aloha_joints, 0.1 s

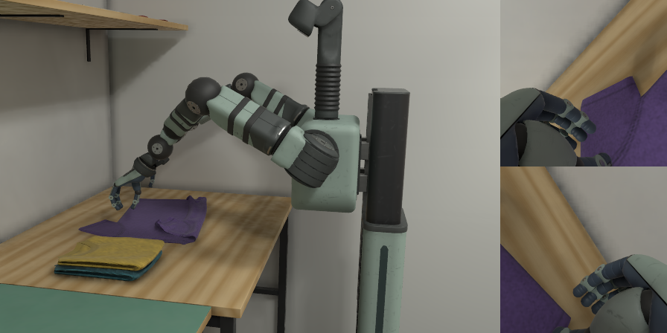R joints 124 15 6 73 0 -15 -23, 672 -256 67, 1 0 -100, 98 18 1, 34, tips 13 16 104, 17 62 105, 3 62 105, -11 63 102. L joints 121 -4 46 80 51 0 5, 607 26 73, 3 -1 -100, -98 -17 -2, 23, tips 13 -23 104, 18 -58 105, 4 -60 105, -11 -60 102. Torso joints 595. Base. Camera -21 1416 497, 19 -96 -20, -98 -20 2
[2.120, -0.064, 0.798, 1.400, 0.897, 0.005, 0.084, 0.29, 0.013, -0.023, 0.104, 0.018, -0.058, 0.105, 0.004, -0.060, 0.105, -0.011, -0.060, 0.102, 2.160, 0.254, 0.109, 1.268, -0.008, -0.268, -0.401, 0.42, 0.013, 0.016, 0.104, 0.017, 0.062, 0.105, 0.003, 0.062, 0.105, -0.011, 0.063, 0.102, 0.595, 0.000, 0.000, 0.000]

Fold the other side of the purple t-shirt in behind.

[2.170, -0.068, 0.847, 1.569, 0.955, 0.065, 0.211, 0.22, 0.013, -0.025, 0.103, 0.018, -0.056, 0.105, 0.004, -0.058, 0.105, -0.011, -0.059, 0.102, 2.160, 0.254, 0.109, 1.268, -0.008, -0.268, -0.401, 0.42, 0.013, 0.016, 0.104, 0.018, 0.063, 0.105, 0.003, 0.062, 0.105, -0.010, 0.063, 0.102, 0.595, 0.000, 0.000, 0.000]
